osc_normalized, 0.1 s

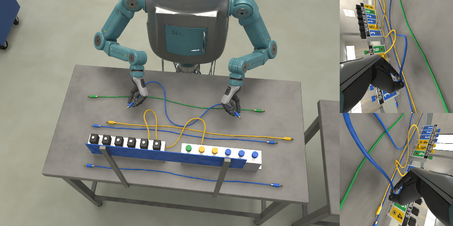R 432 -226 74, 52 -55 -65, 58 79 -20, 4, tips 15 33 125, 16 59 126, 7 45 63. L 428 267 74, 45 52 -73, -64 76 15, 4, tips 16 -33 124, 16 -59 125, 7 -45 62. Base. Camera 1147 112 1427, -45 -10 -89, -13 99 -4

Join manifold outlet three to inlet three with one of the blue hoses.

[-0.003, 0.129, 0.000, 0.015, -0.010, 0.112, 1.00, 0.000, 0.000, 0.000, 0.000, 0.000, 0.000, 0.000, 0.000, 0.000, 0.035, -0.038, -0.006, -0.014, -0.025, -0.092, 1.00, 0.000, 0.000, 0.000, 0.000, 0.000, 0.000, 0.000, 0.000, 0.000, 0.000, 0.000, 0.000]
